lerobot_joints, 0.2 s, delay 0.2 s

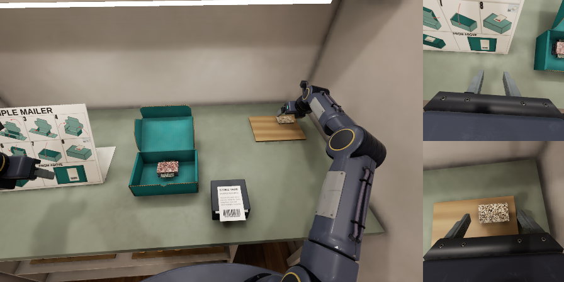R joints 23 60 14 36 -23 47 -16, 760 -432 929, 57 -1 -82, -1 -100 0, 99. L joints -19 -9 -46 104 -14 52 -28, 380 446 1059, 41 0 -91, -1 -100 0, 40. Torso joints 490. Base. Head -4 46. Camera 53 -5 1505, 69 -5 -72, -7 -100 0
{"right_j1.pos": 22.8, "right_j2.pos": 59.7, "right_j3.pos": 14.3, "right_j4.pos": 35.7, "right_j5.pos": -22.8, "right_j6.pos": 46.7, "right_j7.pos": -15.8, "right_grip.pos": 90, "left_j1.pos": -18.9, "left_j2.pos": -9.2, "left_j3.pos": -46.4, "left_j4.pos": 104.0, "left_j5.pos": -13.7, "left_j6.pos": 52.0, "left_j7.pos": -28.1, "left_grip.pos": 37, "t1.pos": 490.2, "forward.pos": 0.0, "left.pos": 0.0, "turn_left.pos": 0.0, "pan.pos": -3.9, "tilt.pos": 46.0}

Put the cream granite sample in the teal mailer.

{"right_j1.pos": 22.7, "right_j2.pos": 67.7, "right_j3.pos": 15.5, "right_j4.pos": 26.3, "right_j5.pos": -22.1, "right_j6.pos": 48.0, "right_j7.pos": -20.3, "right_grip.pos": 55, "left_j1.pos": -18.9, "left_j2.pos": -9.2, "left_j3.pos": -46.4, "left_j4.pos": 104.0, "left_j5.pos": -13.7, "left_j6.pos": 52.0, "left_j7.pos": -28.1, "left_grip.pos": 37, "t1.pos": 490.3, "forward.pos": 0.1, "left.pos": -0.1, "turn_left.pos": 0.0, "pan.pos": -3.9, "tilt.pos": 46.0}
